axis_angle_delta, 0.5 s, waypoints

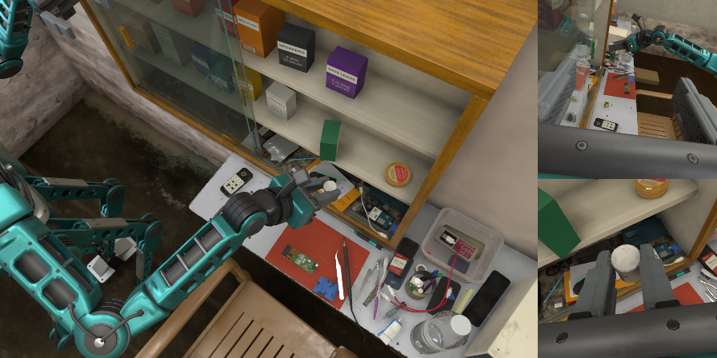R 479 -590 217, 81 -24 -53, -25 -97 6, 26. L 402 -30 420, 9 -99 -7, -100 -9 3, 94. Camera 182 -783 960, 29 36 -89, 66 -75 -9

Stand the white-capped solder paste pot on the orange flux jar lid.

right position: 2.8 -3.8 2.1; rotation: 0.49 -0.44 -0.76 5.0; gripper: 1.8
left position: 0.0 0.0 0.0
